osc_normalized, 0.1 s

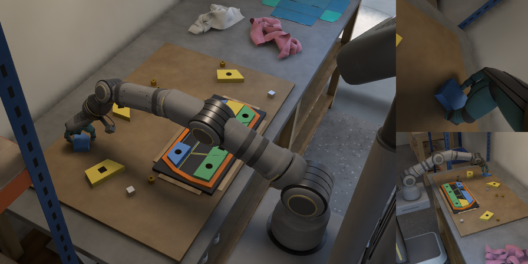R 710 37 875, 13 -17 -98, 79 61 0, 31, tips 13 9 104, 13 70 105, 5 36 62. Base. Camera -35 696 1798, 35 -64 -69, -87 -49 1

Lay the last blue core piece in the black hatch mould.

[0.000, 0.000, 0.000, 0.000, 0.000, 0.000, 0.38, 0.000, 0.000, 0.000, 0.000, -0.008, 0.000, 0.000, 0.000, 0.000, 0.000, 0.000, 0.000]
